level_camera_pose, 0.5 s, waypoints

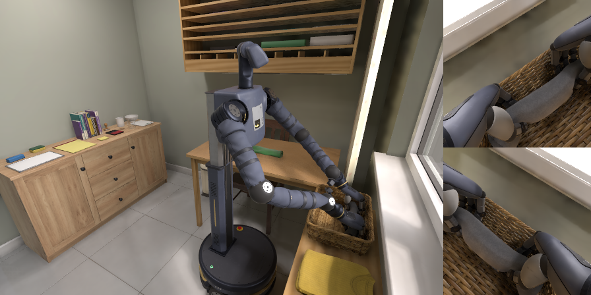R 568 750 778, 25 96 10, 92 -21 -32, 16, tips 15 26 125, 21 58 126, 4 57 126, -13 51 122, -27 52 109. L 637 750 897, 5 96 -26, -76 21 62, 16, tips 16 -26 125, 21 -58 126, 4 -56 126, -13 -50 122, -28 -52 109. Base. Camera 788, -1 39 92, 100 3 0
R642687444525596510592479468016t500500500i500500500m500500500r500500500l500500500 L659687474505596474424521562016t500500500i500500500m500500500r500500500l500500500 B500500500

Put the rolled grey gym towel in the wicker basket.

R642688444524596510593480469046t500485500i500522500m500522501r499528501l498528502 L659688474504596474424520562046t499515500i500478501m500478501r499474502l498474502
